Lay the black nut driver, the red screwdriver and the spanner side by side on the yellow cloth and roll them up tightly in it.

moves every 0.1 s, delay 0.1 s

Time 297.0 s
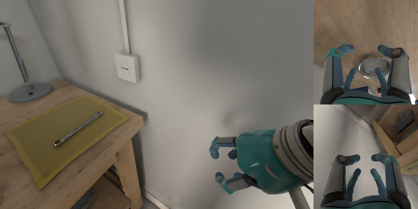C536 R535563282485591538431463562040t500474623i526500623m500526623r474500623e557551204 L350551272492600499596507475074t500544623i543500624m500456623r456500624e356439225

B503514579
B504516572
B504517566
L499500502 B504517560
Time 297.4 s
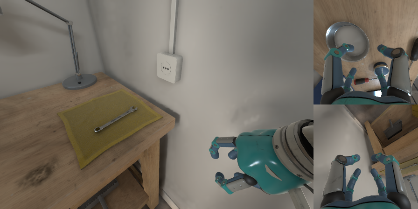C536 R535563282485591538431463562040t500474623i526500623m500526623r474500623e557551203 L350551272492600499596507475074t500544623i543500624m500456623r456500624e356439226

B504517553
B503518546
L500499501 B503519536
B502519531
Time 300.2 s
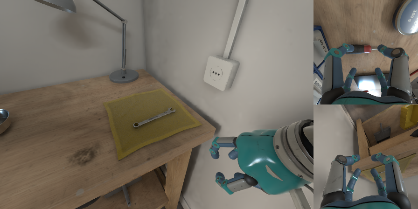C536 R535563282485591538431463562040t500474623i526500623m500526623r474500623e557550201 L306560293489599493597509475075t500544623i543500624m500456623r456500624e355464259

hold
L499498500
hold
hold
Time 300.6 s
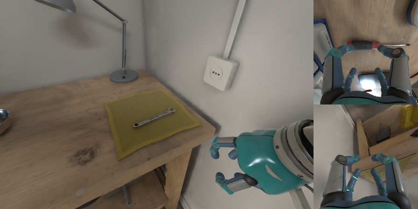C536 R535563282485591538431463562040t500474623i526500623m500526623r474500623e557550201 L303561294489599493596509475075t500544623i543500624m500456623r456500624e355466260

hold
L501504501502499499500
L502511501504499497500
L503518501505500496500
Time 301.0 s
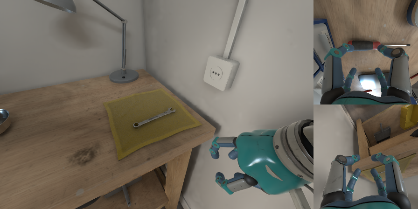C536 R535563282485591538431463562040t500474623i526500623m500526623r474500623e556550201 L303562295490599495597509476075t500544623i543500624m500456623r456500624e355468260

L503522501506500495500
L502523500
L501520499502499499500
L500514500
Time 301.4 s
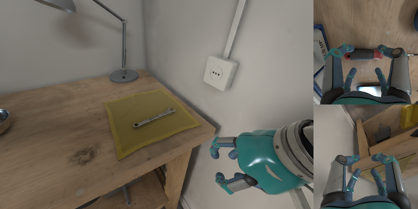C536 R535563282485591538431463562040t500474623i526500623m500526623r474500623e557550201 L305572295495600501597505477075t500544623i543500624m500456623r456500624e355477261

L500509500500500500500
hold
hold
L499499499
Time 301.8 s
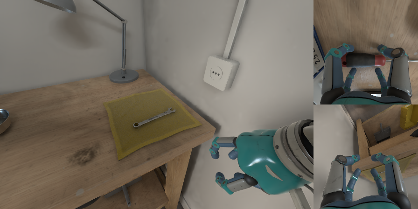C536 R535563282485591538431463562040t500474623i526500623m500526623r474500623e557550201 L305575295495600501597505478075t500544623i543500624m500456623r456500624e356480261

hold
hold
hold
hold
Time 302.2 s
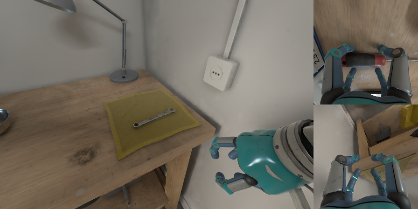C536 R535563282485591538431463562040t500474623i526500623m500526623r474500623e557550201 L304576295495600501597505478075t500544623i543500624m500456623r456500624e356480261

L500498500
L500498501
hold
hold
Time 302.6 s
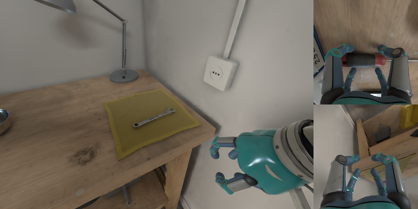C536 R535563282485591538431463562040t500474623i526500623m500526623r474500623e557550201 L304575295495600501597505478075t500544623i543500624m500456623r456500624e356480261

hold
Lt500495500i495500500m500505500r505500500
hold
Lt500495500i495500500m500505500r505500500
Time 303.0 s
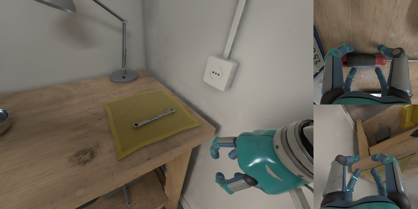C536 R535563282485591538431463562040t500474623i526500623m500526623r474500623e557550201 L304575295495600501597505478070t500541623i541500624m500458623r458500624e356480261

Lt500495500i495500500m500505500r506500500
Lt500495500i494500500m500505500r506500500
Lt500494500i494500500m500506500r506500500
Lt500494500i494500500m500506500r506500500
